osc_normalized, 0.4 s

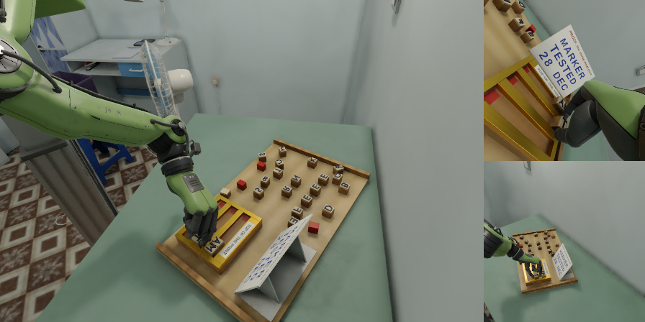R 115 -564 878, -40 -22 -89, 30 -95 10, 7, tips 16 32 124, 16 63 125, 6 45 63, -10 43 56. Base. Camera 46 -919 1361, 37 67 -64, 84 -54 -8

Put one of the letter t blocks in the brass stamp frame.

[0.003, 0.001, -0.007, 0.005, 0.001, -0.002, 0.83, -0.006, -0.108, 0.031, -0.013, 0.109, 0.034, 0.000, 0.000, 0.000, 0.000, 0.000, 0.000, 0.000, 0.000, 0.000]
